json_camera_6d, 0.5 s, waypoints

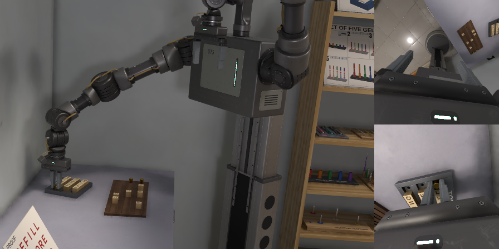R -543 253 2029, -9 97 24, -97 -14 22, 14. L 68 -203 1608, -9 97 24, -63 -24 74, 110. Camera 1562, 8 -97 -24
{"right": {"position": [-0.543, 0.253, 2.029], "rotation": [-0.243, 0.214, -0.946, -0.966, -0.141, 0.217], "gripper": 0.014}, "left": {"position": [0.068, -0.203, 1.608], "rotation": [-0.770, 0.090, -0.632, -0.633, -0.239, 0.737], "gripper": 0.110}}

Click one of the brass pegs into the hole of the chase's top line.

{"right": {"position": [-0.543, 0.260, 2.030], "rotation": [-0.241, 0.213, -0.947, -0.967, -0.138, 0.215], "gripper": 0.000}, "left": {"position": [0.066, -0.203, 1.608], "rotation": [-0.769, 0.091, -0.633, -0.634, -0.239, 0.735], "gripper": 0.110}}
